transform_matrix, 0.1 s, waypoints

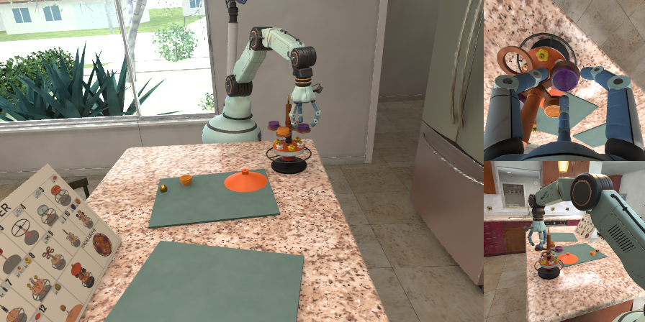R 255 -560 1118, 1 -1 -100, 13 -99 1, 58, tips 0 -37 146, 32 19 146, -32 18 146. Base. Camera 71 -1911 1590, -5 91 -42, 100 2 -6
matrix: 0.991 0.130 0.010 0.255 0.131 -0.991 -0.005 -0.560 0.009 0.007 -1.000 1.118; gripper: 0.058; thumb: 0.000 -0.037 0.146; index: 0.032 0.019 0.146; middle: -0.032 0.018 0.146
base: 0.000 0.000 0.000

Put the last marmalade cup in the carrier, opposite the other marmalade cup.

matrix: 0.993 0.122 0.010 0.255 0.122 -0.993 -0.005 -0.560 0.009 0.006 -1.000 1.134; middle: -0.033 0.018 0.146
base: 0.001 0.000 0.000
